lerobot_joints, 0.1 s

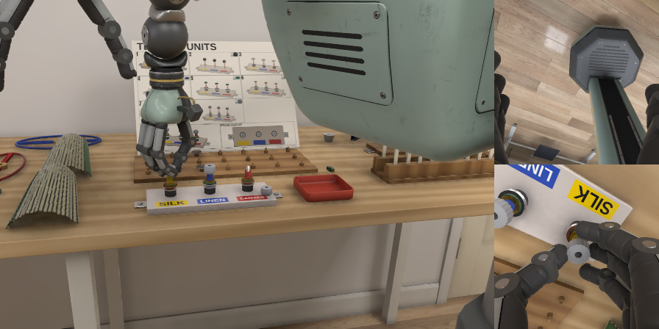R joints 103 -1 -121 83 -60 17 76, 528 34 73, -1 0 -100, -16 99 0, 16, tips 0 -16 144, 23 8 144, 0 18 147, -23 8 144. L joints 147 53 -123 140 -75 32 -99, 360 245 282, 0 0 -100, 0 -100 0, 126, tips 0 76 145, 23 -74 147, 0 -74 147, -23 -74 147. Torso joints 707. Base. Camera -178 380 356, 76 -56 -34, -59 -81 2
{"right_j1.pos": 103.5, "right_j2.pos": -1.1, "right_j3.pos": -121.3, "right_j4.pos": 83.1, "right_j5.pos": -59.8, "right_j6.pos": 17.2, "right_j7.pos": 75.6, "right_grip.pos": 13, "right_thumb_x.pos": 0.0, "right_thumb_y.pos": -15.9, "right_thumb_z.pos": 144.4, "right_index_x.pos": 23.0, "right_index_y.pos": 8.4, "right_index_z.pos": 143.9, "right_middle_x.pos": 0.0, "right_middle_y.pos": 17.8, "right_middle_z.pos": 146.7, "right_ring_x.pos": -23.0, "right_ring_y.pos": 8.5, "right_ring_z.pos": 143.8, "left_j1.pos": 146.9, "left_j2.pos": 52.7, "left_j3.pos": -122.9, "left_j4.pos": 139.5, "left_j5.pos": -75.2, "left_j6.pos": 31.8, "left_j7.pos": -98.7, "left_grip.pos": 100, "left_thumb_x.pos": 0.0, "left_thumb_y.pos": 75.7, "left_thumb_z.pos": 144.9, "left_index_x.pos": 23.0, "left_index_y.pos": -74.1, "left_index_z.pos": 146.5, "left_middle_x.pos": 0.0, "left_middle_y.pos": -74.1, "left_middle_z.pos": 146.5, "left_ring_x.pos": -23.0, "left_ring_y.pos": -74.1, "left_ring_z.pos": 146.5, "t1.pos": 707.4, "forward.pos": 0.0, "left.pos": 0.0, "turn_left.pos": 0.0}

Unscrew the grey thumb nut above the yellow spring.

{"right_j1.pos": 107.2, "right_j2.pos": -3.2, "right_j3.pos": -127.0, "right_j4.pos": 84.6, "right_j5.pos": -53.0, "right_j6.pos": 20.7, "right_j7.pos": 50.3, "right_grip.pos": 1, "right_thumb_x.pos": 0.0, "right_thumb_y.pos": -2.3, "right_thumb_z.pos": 139.1, "right_index_x.pos": 23.0, "right_index_y.pos": 7.8, "right_index_z.pos": 143.9, "right_middle_x.pos": 0.0, "right_middle_y.pos": 5.5, "right_middle_z.pos": 142.5, "right_ring_x.pos": -23.0, "right_ring_y.pos": 7.9, "right_ring_z.pos": 143.9, "left_j1.pos": 146.9, "left_j2.pos": 52.8, "left_j3.pos": -122.9, "left_j4.pos": 139.6, "left_j5.pos": -75.3, "left_j6.pos": 31.9, "left_j7.pos": -98.7, "left_grip.pos": 100, "left_thumb_x.pos": 0.0, "left_thumb_y.pos": 75.8, "left_thumb_z.pos": 144.8, "left_index_x.pos": 23.0, "left_index_y.pos": -74.1, "left_index_z.pos": 146.5, "left_middle_x.pos": 0.0, "left_middle_y.pos": -74.1, "left_middle_z.pos": 146.5, "left_ring_x.pos": -23.0, "left_ring_y.pos": -74.1, "left_ring_z.pos": 146.5, "t1.pos": 707.3, "forward.pos": -0.1, "left.pos": 0.0, "turn_left.pos": 0.0}
